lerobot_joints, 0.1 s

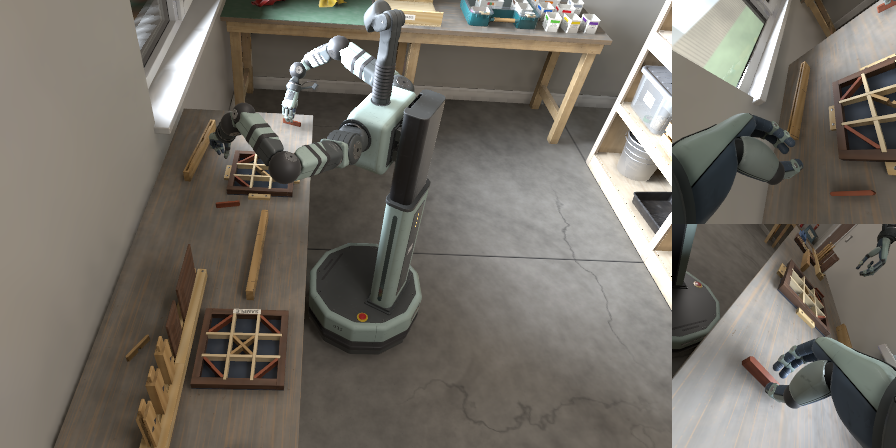R joints 111 7 -19 66 -70 -37 -65, 525 -180 33, 0 0 -100, -16 99 0, 16, tips 13 25 104, 20 53 105, 5 54 105, -8 34 55. L joints 168 75 32 113 64 -13 -72, 452 363 206, 1 -1 -100, -94 34 -1, 17, tips 12 -24 104, 20 -54 105, 5 -54 105, -8 -34 56. Torso joints 665. Base. Camera -519 1458 1277, 31 -65 -69, -87 -49 7
{"right_j1.pos": 110.7, "right_j2.pos": 6.7, "right_j3.pos": -18.5, "right_j4.pos": 65.6, "right_j5.pos": -69.6, "right_j6.pos": -37.4, "right_j7.pos": -64.9, "right_grip.pos": 20, "right_thumb_x.pos": 12.6, "right_thumb_y.pos": 25.0, "right_thumb_z.pos": 104.0, "right_index_x.pos": 19.7, "right_index_y.pos": 53.5, "right_index_z.pos": 105.0, "right_middle_x.pos": 5.1, "right_middle_y.pos": 53.6, "right_middle_z.pos": 104.9, "right_ring_x.pos": -8.3, "right_ring_y.pos": 33.8, "right_ring_z.pos": 55.2, "left_j1.pos": 168.3, "left_j2.pos": 75.5, "left_j3.pos": 31.8, "left_j4.pos": 112.7, "left_j5.pos": 64.2, "left_j6.pos": -12.8, "left_j7.pos": -72.2, "left_grip.pos": 21, "left_thumb_x.pos": 12.5, "left_thumb_y.pos": -24.5, "left_thumb_z.pos": 104.1, "left_index_x.pos": 20.0, "left_index_y.pos": -53.6, "left_index_z.pos": 105.2, "left_middle_x.pos": 5.3, "left_middle_y.pos": -54.0, "left_middle_z.pos": 104.9, "left_ring_x.pos": -8.3, "left_ring_y.pos": -34.0, "left_ring_z.pos": 55.7, "t1.pos": 665.1, "forward.pos": 0.0, "left.pos": 0.0, "turn_left.pos": 0.0}

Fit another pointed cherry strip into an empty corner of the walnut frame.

{"right_j1.pos": 109.2, "right_j2.pos": 6.5, "right_j3.pos": -18.7, "right_j4.pos": 65.4, "right_j5.pos": -69.1, "right_j6.pos": -36.4, "right_j7.pos": -66.1, "right_grip.pos": 20, "right_thumb_x.pos": 12.7, "right_thumb_y.pos": 25.0, "right_thumb_z.pos": 103.9, "right_index_x.pos": 19.7, "right_index_y.pos": 53.0, "right_index_z.pos": 105.0, "right_middle_x.pos": 5.1, "right_middle_y.pos": 53.1, "right_middle_z.pos": 104.9, "right_ring_x.pos": -8.6, "right_ring_y.pos": 33.4, "right_ring_z.pos": 55.5, "left_j1.pos": 168.3, "left_j2.pos": 75.5, "left_j3.pos": 31.8, "left_j4.pos": 112.7, "left_j5.pos": 64.2, "left_j6.pos": -12.8, "left_j7.pos": -72.2, "left_grip.pos": 21, "left_thumb_x.pos": 12.5, "left_thumb_y.pos": -24.4, "left_thumb_z.pos": 104.1, "left_index_x.pos": 20.0, "left_index_y.pos": -54.1, "left_index_z.pos": 105.3, "left_middle_x.pos": 5.2, "left_middle_y.pos": -53.8, "left_middle_z.pos": 104.9, "left_ring_x.pos": -8.3, "left_ring_y.pos": -33.5, "left_ring_z.pos": 54.9, "t1.pos": 665.1, "forward.pos": -0.2, "left.pos": 0.0, "turn_left.pos": 0.0}
